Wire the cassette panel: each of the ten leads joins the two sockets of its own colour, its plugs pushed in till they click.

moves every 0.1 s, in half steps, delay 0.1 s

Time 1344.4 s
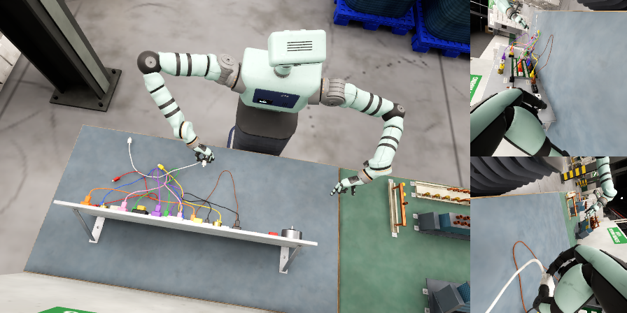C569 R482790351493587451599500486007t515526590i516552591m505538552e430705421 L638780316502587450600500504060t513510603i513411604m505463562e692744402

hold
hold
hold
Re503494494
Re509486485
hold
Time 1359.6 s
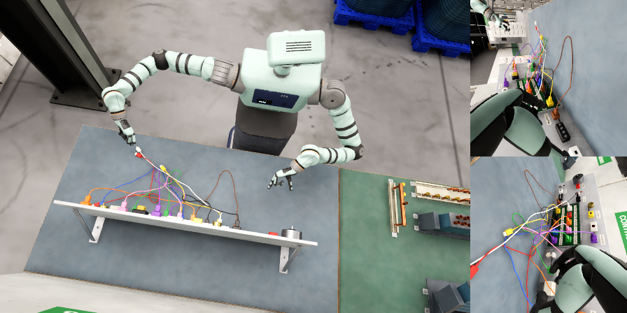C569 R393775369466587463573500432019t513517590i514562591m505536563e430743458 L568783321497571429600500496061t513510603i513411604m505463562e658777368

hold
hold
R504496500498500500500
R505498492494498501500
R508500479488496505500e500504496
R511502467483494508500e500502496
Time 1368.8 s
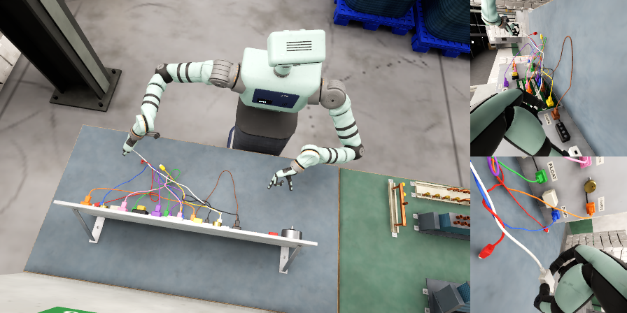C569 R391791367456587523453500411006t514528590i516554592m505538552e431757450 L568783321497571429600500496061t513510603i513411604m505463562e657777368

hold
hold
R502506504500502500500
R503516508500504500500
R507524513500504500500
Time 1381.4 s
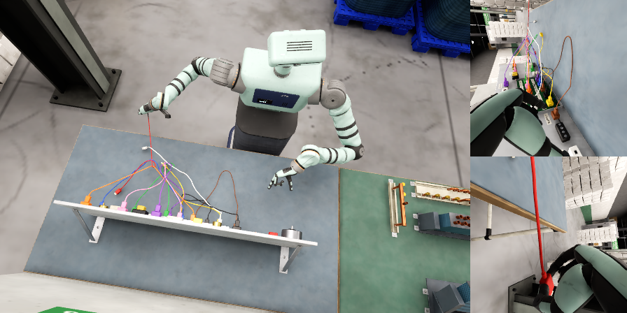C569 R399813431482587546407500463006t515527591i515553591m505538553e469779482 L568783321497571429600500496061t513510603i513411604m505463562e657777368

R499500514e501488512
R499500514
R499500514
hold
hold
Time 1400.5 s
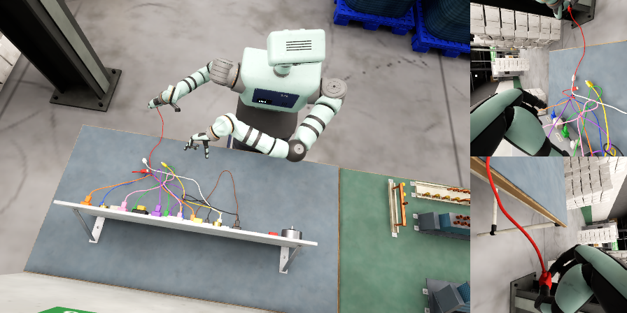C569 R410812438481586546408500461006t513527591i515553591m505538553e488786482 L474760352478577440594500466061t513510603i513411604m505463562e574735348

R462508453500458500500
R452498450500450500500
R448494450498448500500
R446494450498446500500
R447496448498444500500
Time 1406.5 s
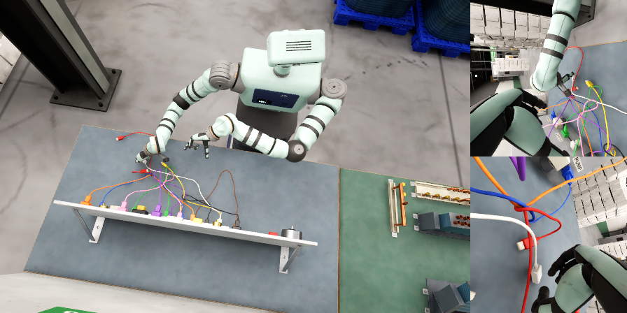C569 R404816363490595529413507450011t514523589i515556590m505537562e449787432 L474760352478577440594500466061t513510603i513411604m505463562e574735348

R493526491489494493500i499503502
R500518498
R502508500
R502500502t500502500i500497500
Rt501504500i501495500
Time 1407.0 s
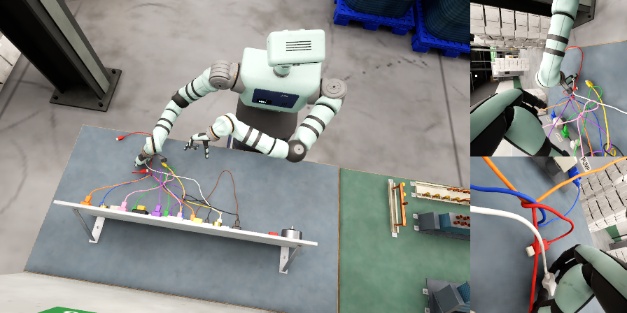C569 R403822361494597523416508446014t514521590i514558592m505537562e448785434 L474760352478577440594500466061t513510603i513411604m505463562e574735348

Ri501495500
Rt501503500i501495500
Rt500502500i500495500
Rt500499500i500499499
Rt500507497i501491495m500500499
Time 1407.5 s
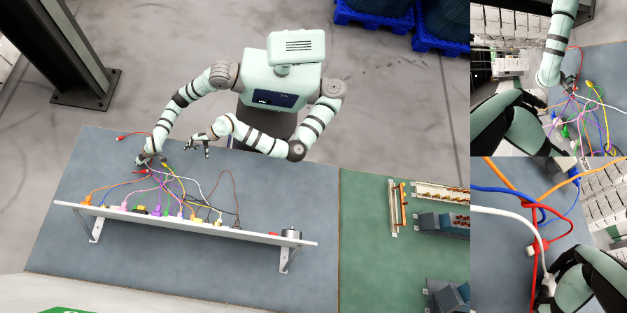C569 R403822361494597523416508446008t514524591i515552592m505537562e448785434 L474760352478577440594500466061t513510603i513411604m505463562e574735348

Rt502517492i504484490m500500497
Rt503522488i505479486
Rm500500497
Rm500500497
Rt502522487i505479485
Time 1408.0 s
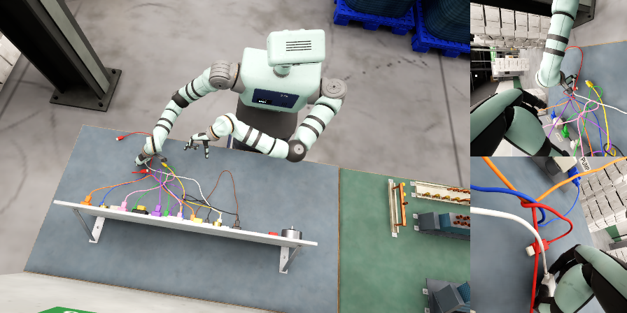C569 R403822361494597523416508446006t515525590i515551592m505537559e448785434 L474760352478577440594500466061t513510603i513411604m505463562e574735348

Rt502522487m500500497
hold
hold
R498488502t502522486i505478484m500500498 L516500497498500500500e511490491
R494476504 L531506491496498502500e528484480
R489460507 L557514481494496503500e548498470
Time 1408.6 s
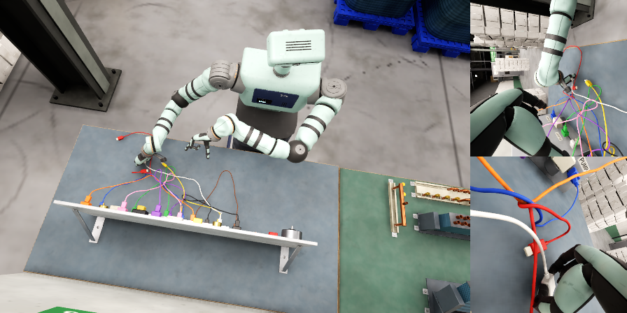C569 R402821361494597523416508446006t515526591i515552592m505537555e448785434 L476760351478576439594500466061t513510603i513411604m505463562e575734347

R485444511500498500500m500501499 L580522471490494503500
R489434511500494500500e478476506 L595528466488494503500
R497432512502486502500 L603530463488492503500e592546474
R515428513502472504500 L605532463488492503500e597552482
R533426511502460504500 L605534461488492503500
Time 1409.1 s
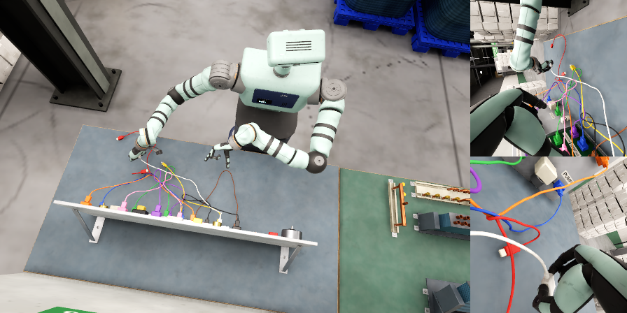C569 R400805363491597523421507439006t515526591i515552592m505538553e443780436 L499768342479569431596501472061t513510603i513411604m505463562e595740339

R545426510504452504500 L605532461486492503500
R549424512504448506500 L605532461486492501500
R551424514503448506500 L605534461486490501500
R551424512503446506500 L605534461486490503500
R551424512501446506500 L605532459486492501500
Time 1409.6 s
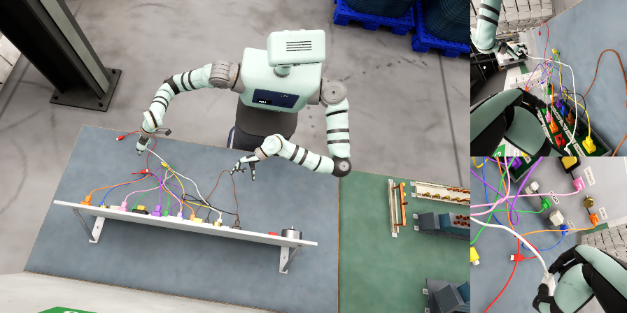C569 R412785366476595518457506410006t515526591i515552592m505538553e438773445 L528777331483559421598501479061t513510603i513411604m505463562e625750339

R553426512501446506500e487474517 L605532459486492501500e607504535
R555432505501446506500e489478507 L605532461486492501500
R558442497500446504500e486476499 L603532461488492501500
R563458483498446504500e489486485 L603532461488490503500
R568472470496446504500e491496471 L603532461486490503500
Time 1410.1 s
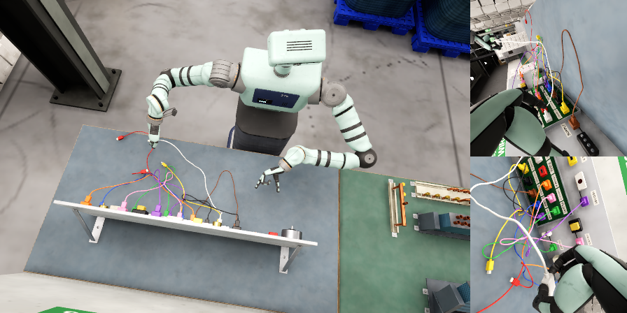C569 R426768366465593502507505400006t515526591i515552592m505538553e435765449 L557786320488549414599500486061t513510603i513411604m505463562e655752350

R573480462496446504500e491498463 L603532461486492501500
R575482457496446504500e490500455 L603532461486492501500
R574484455496444504500e492502449 L595530464486492501500
R574484455494446504500e493502446 L584526469488494499500
R573484458494446503500e497502442 L560516477492496499500
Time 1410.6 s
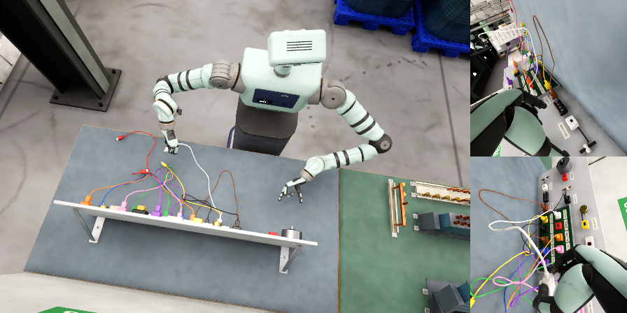C569 R446763355464591480556504417006t515526591i515552592m505538553e432764439 L585795309493537407600500493061t513510603i513411604m505463562e675752368

R573486458494444501500e499504438 L537510487494496501500
R570486456492444501500e502504434 L518504494
R570484456492446501500e506504427
R572484456492446501500e511502423
R572486456494448499500e515504422
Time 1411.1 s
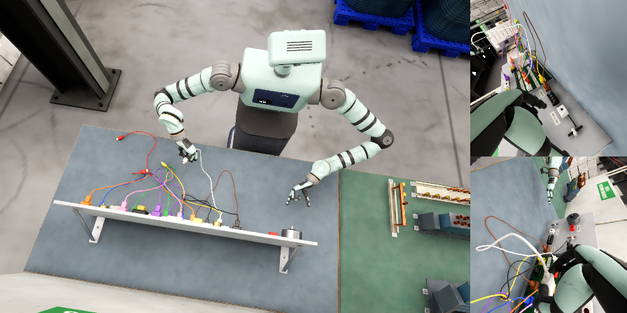C569 R469759341480588458592502460006t515526591i515552592m505538553e433764418 L592798307495534406600500495061t513510603i513411604m505463562e679752374

R578492455494454499500e523508420
R584500455494464499500e531514421
R595514456496480498500e542522422
R605524457498492498500e552528425
R609528457e562530426
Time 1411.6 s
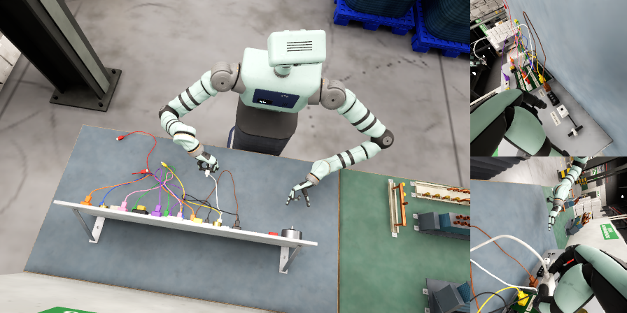C569 R490761329492587451599501486006t515526591i515552592m505538553e439767401 L592798307495534406600500495061t513510603i513411604m505463562e679752374

R609530457e570530432
R611532456e577530435
R611532456e583528441
R609534457e586526447
R605536455e589524456
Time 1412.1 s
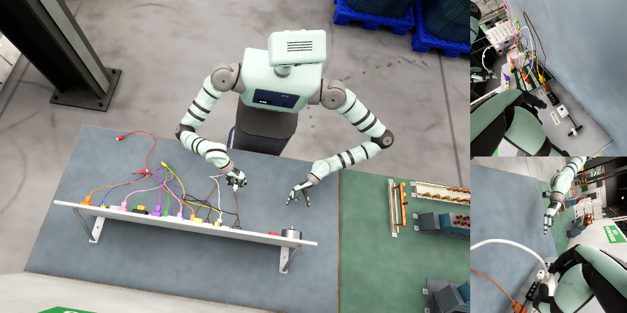C569 R520771317493587451599500487006t515526591i515552592m505538553e458774383 L592798307495534406600500495061t513510603i513411604m505463562e679752374

R596548454e588526470
R586562452e583526483
R576574451e577526489
R570580450e572520492
R568582450e561506489
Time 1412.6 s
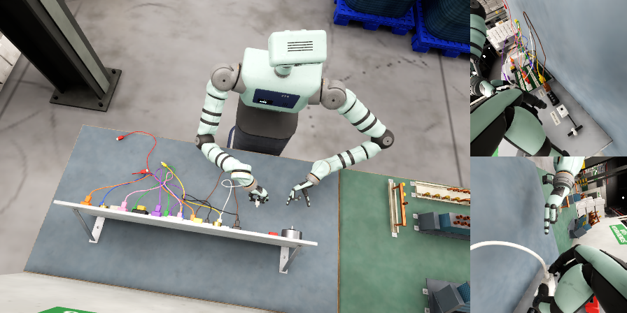C569 R544788303493587451599500487006t515526591i515552592m505538553e481780375 L592798307495534406600500495061t513510603i513411604m505463562e679752374

R566580450498500500500e540482475
R554570451e525464464
R538554451e525460462
R518532452e527466468
R502512458
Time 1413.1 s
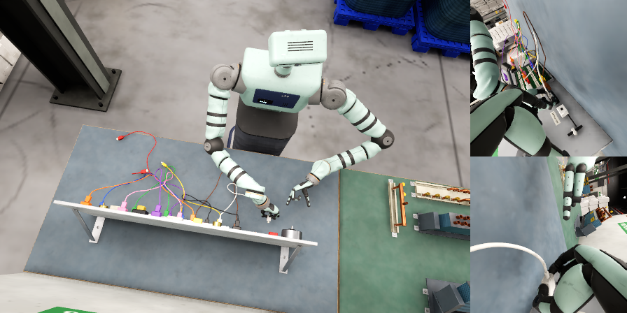C569 R559807289493587451599501487006t515526591i515552592m505538553e492775368 L592798307495534406600500495061t513510603i513411604m505463562e679752374

R497502470
R496498482
hold
R500496500
hold
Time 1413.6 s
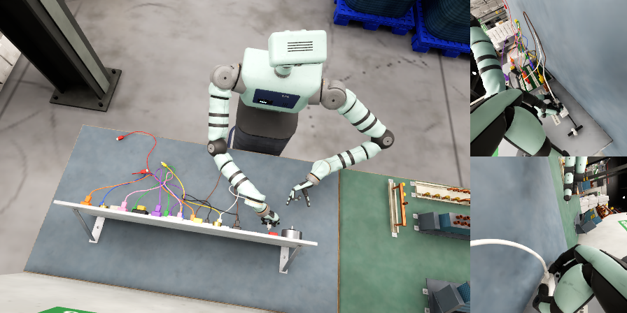C569 R559808283493587451599500487006t515526591i515552592m505538553e496771364 L592798307495534406600500495061t513510603i513411604m505463562e679752374

hold
hold
L498496502
R496496504 L496496502
L494496503
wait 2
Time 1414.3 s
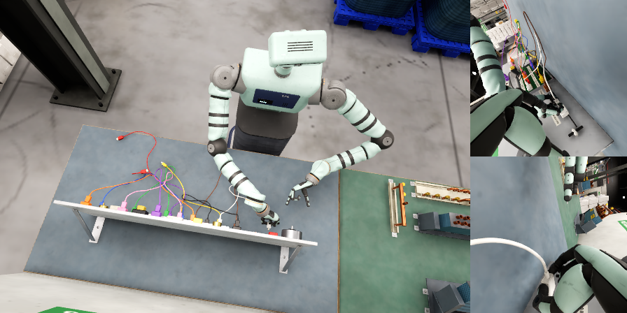C569 R559808283493587451599500487006t515526591i515552592m505538553e496771364 L591798307495534406600500495061t513510603i513411604m505463562e678753374

hold
L488498495
L475500488
L460506477
L449510466
L448512460
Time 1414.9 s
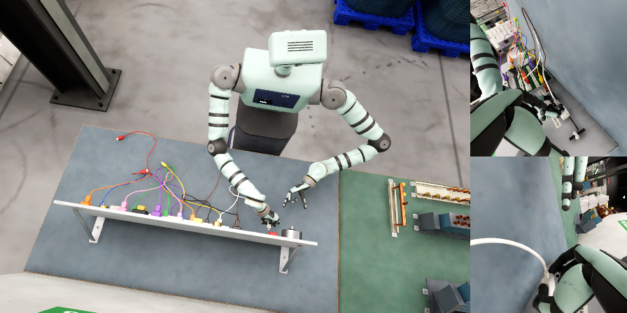C569 R559808283493587451599500487006t515526591i515552592m505538553e496771364 L586799303495534406600500495061t513510603i513411604m505463562e674755369

L452514460
L463514463
L473512468
L482508479
L489504489
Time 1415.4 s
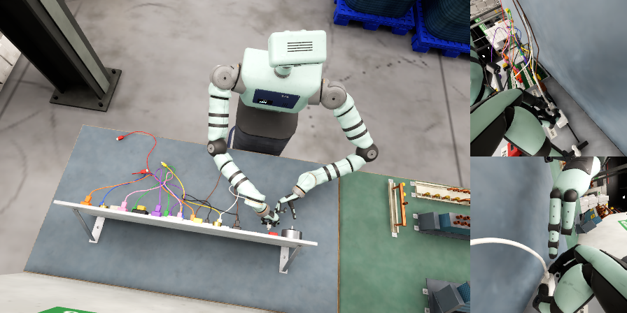C569 R559808283493587451599500487006t515526591i515552592m505538553e496771364 L575803292495534406600500495061t513510603i513411604m505463562e663761361

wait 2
L498496502
hold
R498498500
R496498494494498499500
R493498489488498499500
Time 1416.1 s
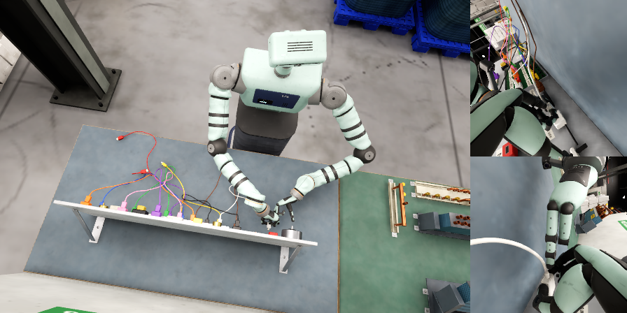C569 R559808282493587451599500487006t515526591i515552592m505538553e496771364 L574804290495534406600500495061t513510603i513411604m505463562e661762360

R493498487488498499500
R493498487488496497500
R495496488
R495496492
R497496492
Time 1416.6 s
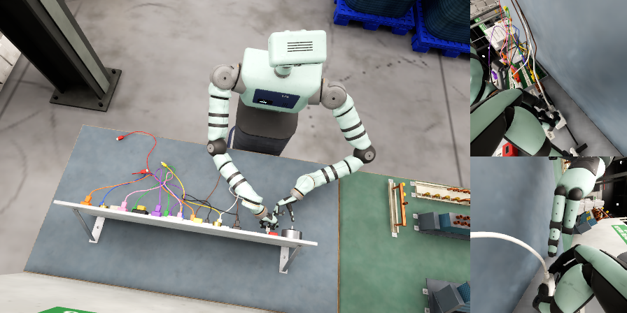C569 R558808278496582443599497489006t515526591i515552592m505538553e496771364 L574804290495534406600500495061t513510603i513411604m505463562e661762360

R499496492
hold
hold
hold
L495502490
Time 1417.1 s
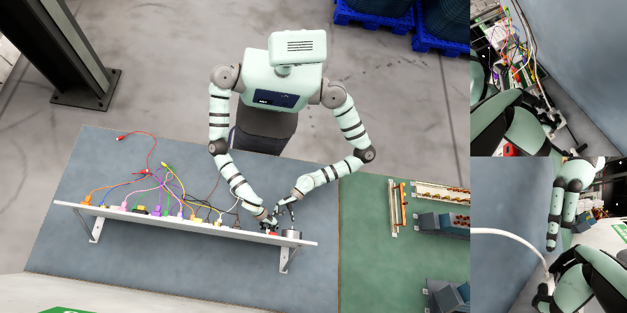C569 R558808277496582442599497489006t517526591i515552592m505538553e497770364 L574804290495534406600500495061t513510603i513411604m505463562e661762360

L490504479
L490506473
L490506473
R496498500496498504500 L490504479
R496498500495496508500 L491500485
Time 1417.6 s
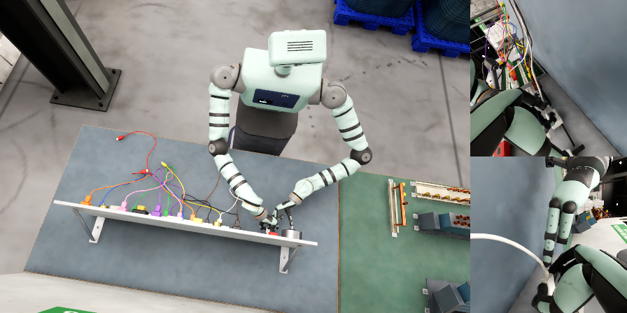C569 R558808277496582442599497489006t517526591i515551592m505538553e497770364 L572806285495534406600500495061t513510603i513411604m505463562e657764358

R498498498499496506500 L495498484
L496498482i499503501
R500496498 L498496480
R500496498 L502496478i498505502
R500496496 L504498474i497507502
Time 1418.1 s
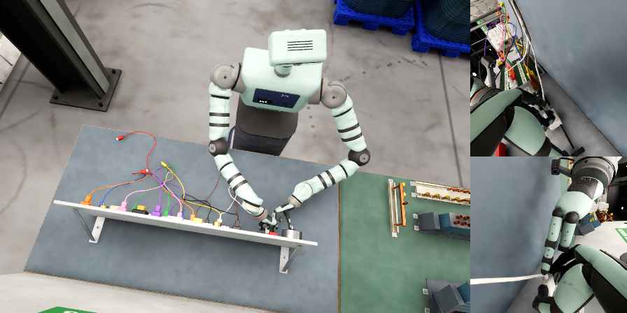C569 R557809276494580441600501492006t515525591i515551592m505538553e498769363 L571807282493535406600500493063t513510603i515406602m505463562e655764356

L504498472i496509503
R500496496 L504498472i496510503
R500496498 L504498472i495511504
Li495512504
Li495513504m500501500
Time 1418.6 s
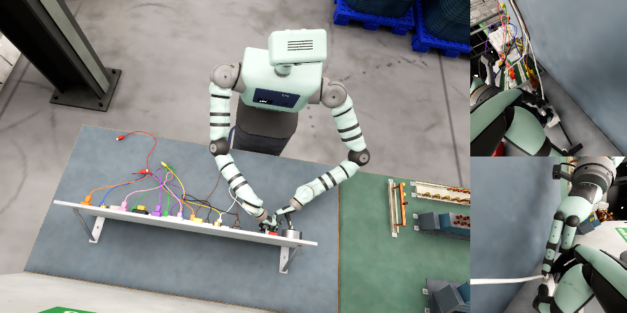C569 R557808275494580441600501492006t515525591i515551593m505538553e498768362 L571807280491535407600501491063t513510603i515406602m505463563e655764356

Li495515505
Li495516505
Li495517505
Li495517505
Rt501518490i503482489 L502498482i495518505
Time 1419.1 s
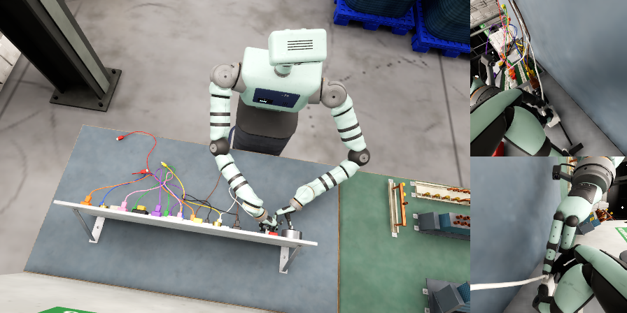C569 R557808275494580441600501492006t516526591i515551593m505538553e499768362 L571807280490535407599500490062t513510603i514407602m505464563e655764356

R500498502t500506497i501493497 L504492506i496519505e504492498
R500498504t500499500i500501500 L509486533i496519505
Rt500498500 L517480553
R501496506t500498500i500502499 L522474570i501494499
R501494516t500497500i500502499 L522466572504500500500i503487497
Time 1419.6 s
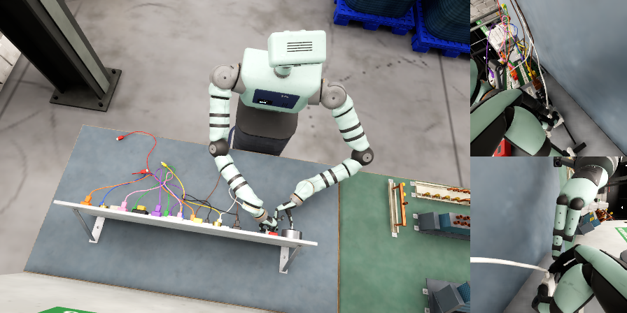C569 R557809275494581441600501492008t516525591i515552593m505538553e498768363 L573805286494534406600500494053t513510603i510425607m505464562e659761358

R500492526t499497500i499503500 L518462565506502499500m500499500
R499482536t499492500i499508500m500499504 L511460555510504499500i502492498
R496470547t498494500i499508500m500500505 L508460547512508499500
R485452556500502500500t498497500m500500505 L508458545512508499500i500497499
R471438561502504500500t499500500m500500505 L508456545512508499500
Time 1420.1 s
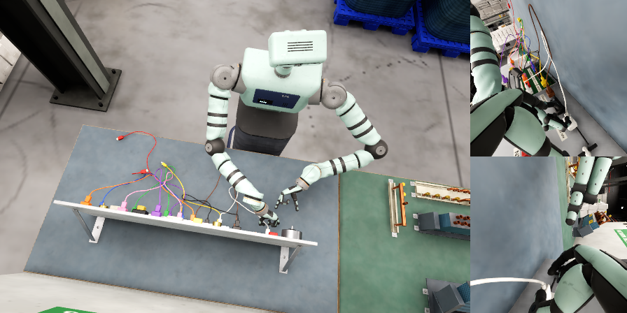C569 R557805282494580441600501492019t515517591i514560592m505537556e492772366 L578795303492541409600500491060t513510603i513412604m505463562e670751362

R456428568502506500500i500500499m500499504 L506456546514508497500
R446422571502508500500 L504458544514508497500e516434499
R440420571502508500500 L497456540512508499500
R436422572504508500500m500500501 L489456535514508499500
R430430568504508500500 L472456528514508497500
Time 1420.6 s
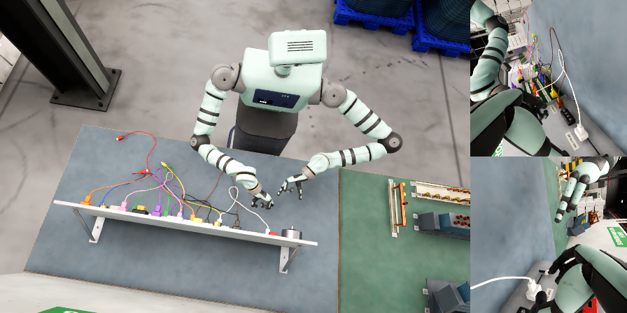C569 R545786301491581442599501486019t514517591i514561591m505536562e474774372 L579785315486552416599500484060t513510603i513411604m505463562e675735362

R421436561504508500500 L458454520512508497500
R408448554504508500500e425474537 L447454517512508497500
R398456549504508500500e422476551 L443454515514508497500
R394460547502508500500 L443454515514508497500
R392462547502508500500 L443454515512508497500
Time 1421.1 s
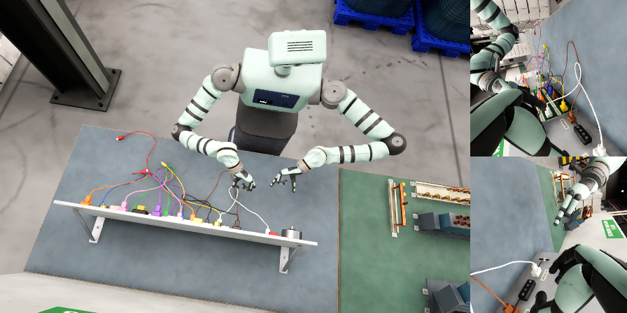C569 R522771317487582444598501478019t514517591i514561591m505536562e453767382 L567773320481563424597500476060t513510603i513411604m505463562e667722354

R389464546504508500500e426464577 L443456517512508497500
R391464543504508500500e437464582 L439460519510508497500
R391464545502508500500e443462589 L434470522506506497500
R391468545502508500500e454466592 L426480526504502500500
R391478545502508500500e468478595 L422488529e417496463
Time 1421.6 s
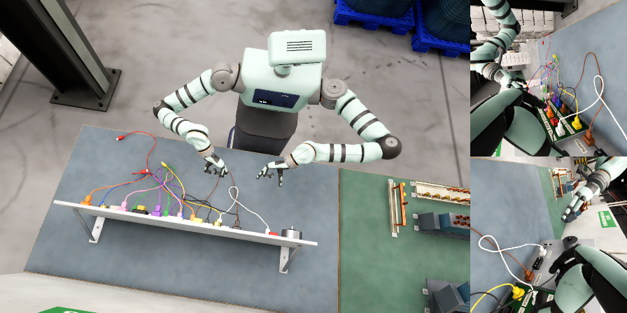C569 R492761329483583447596501471019t514517591i514561591m505536562e433757404 L550763325479570432595500470060t513510603i513411604m505463562e652711345

R391488545502510500500e480490594 L418492531
R390500550502510500500e492506591 L419492533
R390510550502508500500e501518584 L419492535
R392514549502508500500e508520576 L419492533
R392514551502510500500e512516569 L418492531
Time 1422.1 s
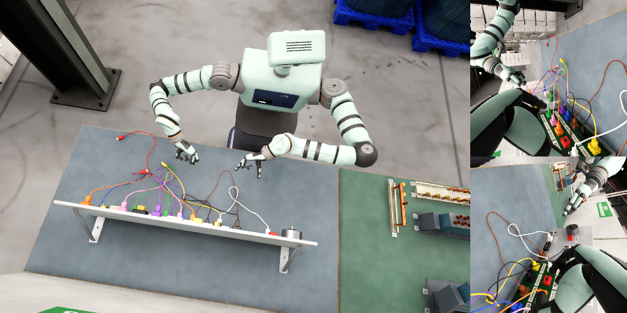C569 R461761341480584450593500464019t514517591i514561591m505536562e428757430 L527761333479571433595500470060t513510603i513411604m505463562e627711337

R390514552502510500500e513516557 L421494533500502500500
R390516550502510500500e514516545 L421494533
R393520545502510500500e511510533 L424494531
R395526541502510500500e510510521 L430492530
R398540529502508500500 L450494522
